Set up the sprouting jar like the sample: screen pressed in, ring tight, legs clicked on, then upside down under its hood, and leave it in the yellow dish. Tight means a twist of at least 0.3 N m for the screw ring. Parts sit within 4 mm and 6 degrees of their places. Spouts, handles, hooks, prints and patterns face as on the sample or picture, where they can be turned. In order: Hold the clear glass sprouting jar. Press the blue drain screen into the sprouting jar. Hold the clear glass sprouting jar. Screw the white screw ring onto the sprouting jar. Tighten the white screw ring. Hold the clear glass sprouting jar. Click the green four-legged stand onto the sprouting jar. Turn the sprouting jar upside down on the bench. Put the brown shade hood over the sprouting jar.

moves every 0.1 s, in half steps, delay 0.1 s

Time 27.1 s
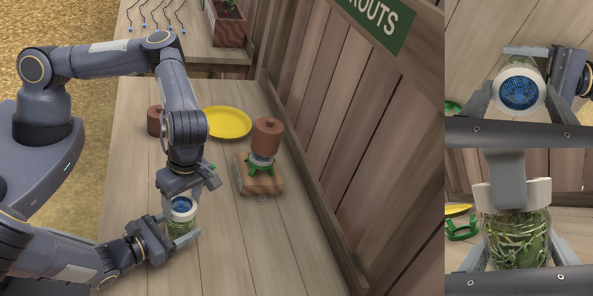C540 R501681396578500562562500422070e432614326 L495666391500600501423500437068e475607466

L497500500499580502500e506520502
L496500499500598500500
L496500499500600500500
L496500499499602502500
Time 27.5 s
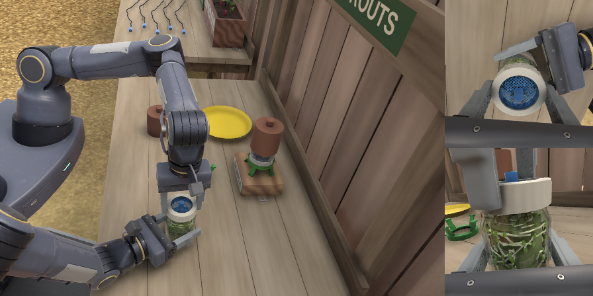C540 R501681396578500562562500422070e432614326 L495666391500600501400500494068e475610466

L496500502499602502500
L494500500499602502500
L494500500499602502500
L496500499499600502500e504518498
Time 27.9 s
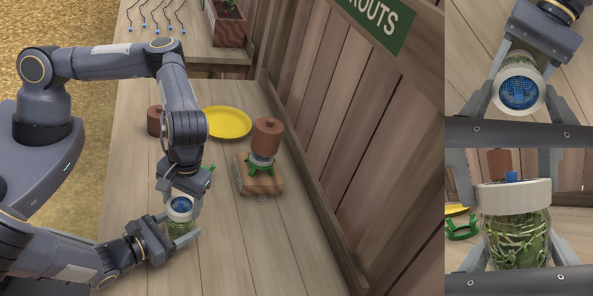C540 R501681396578500562562500422070e432613326 L496666391500600500416500554068e476611467

L496500499499602502500
L494500500499604502500
L494500500500598500500
L494500500500586500500
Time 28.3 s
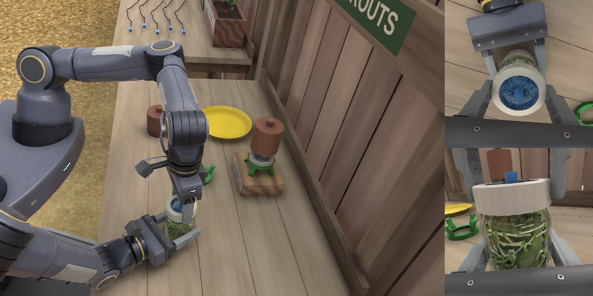C540 R501681396578500562562500422070e432613326 L496666391501600500472500596068e476613467

L494500500500570503500
L496500502500554503500e503514497
L494500500499540502500
L494500500499532502500
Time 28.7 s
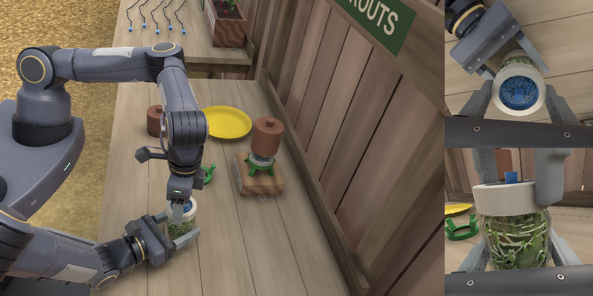C540 R501681396578500562562500422070e432613326 L496666391501600500520500598068e477615467

L494500500502528501500
L494500500502526501500
L496500502499526502500
L496500502499526502500
